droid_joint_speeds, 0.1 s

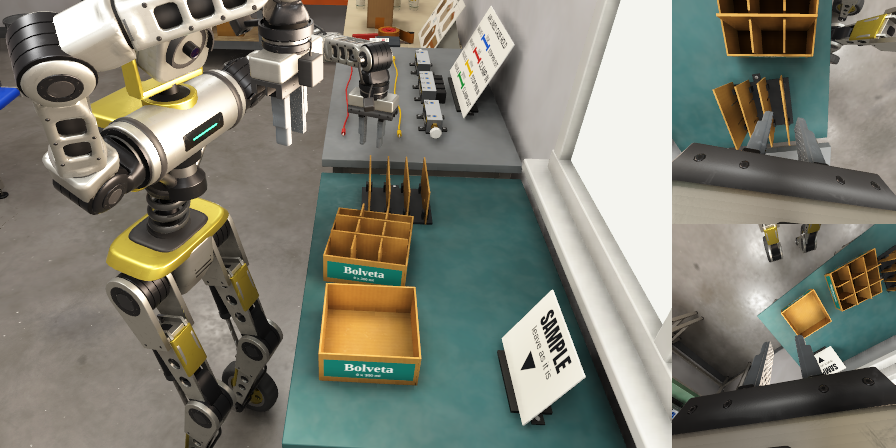R joints 156 21 -125 78 -32 103 -136, 383 -128 513, 0 0 -100, 0 100 0, 32. L joints 141 92 -128 126 -84 101 -53, 304 374 232, 0 0 -100, -100 -4 0, 32. Torso joints 453. Base. Camera 745 -723 875, -35 71 -61, 90 44 1

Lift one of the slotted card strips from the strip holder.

[0.00, -0.01, 0.00, -0.03, 0.00, 0.02, -0.01, 0.71, -0.60, 0.38, 0.29, -0.09, -0.35, -0.16, 0.29, 0.71, -0.006, 0.000, 0.000, 0.00]
